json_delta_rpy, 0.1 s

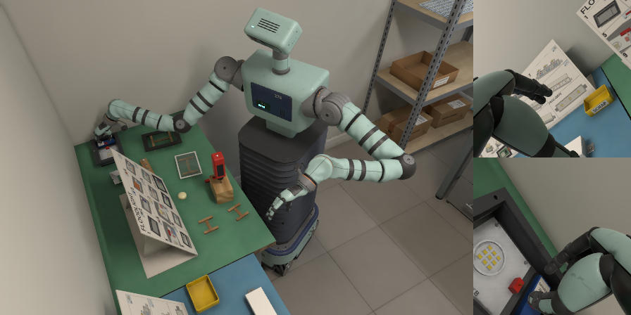R 493 -660 72, -8 -22 -97, 89 -46 3, 15, tips 13 20 104, 13 59 105, 6 37 62. L 463 266 210, 44 -12 -89, -86 23 -45, 81, tips 13 10 103, 18 -89 104, 3 -89 105. Base. Camera 1069 595 1165, -54 -44 -71, -60 80 -4

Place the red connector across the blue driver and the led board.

{"right": {"position": {"x": -0.8, "y": -1.2, "z": 0.7}, "rotation": {"roll": -0.2, "pitch": -0.1, "yaw": -0.3}}}
